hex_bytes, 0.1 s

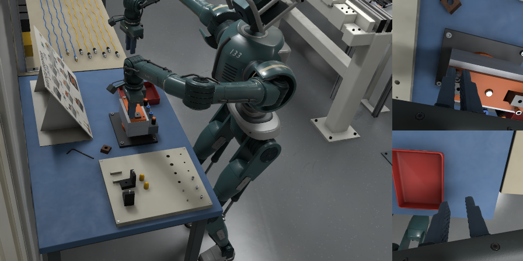R -144 991 1641, -1 100 -1, -60 0 80, 24. L -99 1041 1276, -2 100 -1, -35 1 94, 9. Base. Camera 1155, 9 65 76, 99 -13 0

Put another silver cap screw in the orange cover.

800800800800800800C8480180080D800800800FFF800800800
